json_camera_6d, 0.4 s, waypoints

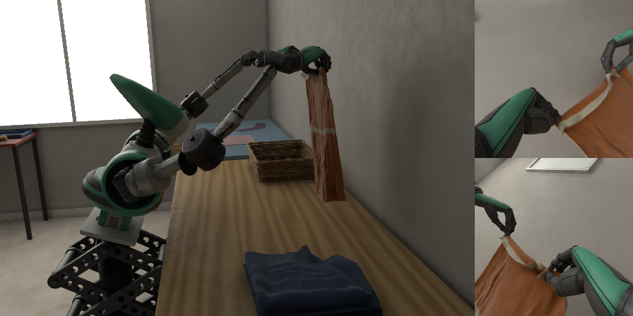R 261 -280 1445, 57 46 68, 41 -88 25, 0, tips 21 47 121, 23 65 127, 4 59 126, -12 53 122, -27 56 109. L 242 -339 1671, 74 65 -17, -53 72 45, 0, tips 12 -49 123, 22 -48 125, 3 -53 127, -13 -47 122, -28 -49 109. Base. Camera 1393, -4 -97 -24
{"right": {"position": [0.261, -0.280, 1.445], "rotation": [-0.712, -0.134, 0.689, 0.406, -0.879, 0.249], "gripper": 0.000, "thumb": [0.021, 0.047, 0.121], "index": [0.023, 0.065, 0.127], "middle": [0.004, 0.059, 0.126], "ring": [-0.012, 0.053, 0.122], "little": [-0.027, 0.056, 0.109]}, "left": {"position": [0.242, -0.339, 1.671], "rotation": [-0.409, 0.242, -0.880, -0.532, 0.720, 0.446], "gripper": 0.000, "thumb": [0.012, -0.049, 0.123], "index": [0.022, -0.048, 0.125], "middle": [0.003, -0.053, 0.127], "ring": [-0.013, -0.047, 0.122], "little": [-0.028, -0.049, 0.109]}, "base": [0.000, 0.000, 0.000]}

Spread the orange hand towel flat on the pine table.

{"right": {"position": [0.259, -0.281, 1.445], "rotation": [-0.711, -0.132, 0.690, 0.405, -0.880, 0.249], "gripper": 0.000, "thumb": [0.019, 0.069, 0.109], "index": [0.020, 0.042, 0.118], "middle": [0.004, 0.050, 0.121], "ring": [-0.012, 0.054, 0.122], "little": [-0.027, 0.056, 0.109]}, "left": {"position": [0.240, -0.340, 1.671], "rotation": [-0.408, 0.243, -0.880, -0.531, 0.721, 0.445], "gripper": 0.000, "thumb": [0.019, -0.077, 0.107], "index": [0.019, -0.031, 0.116], "middle": [0.005, -0.041, 0.120], "ring": [-0.013, -0.047, 0.122], "little": [-0.028, -0.049, 0.109]}, "base": [-0.001, 0.000, 0.000]}
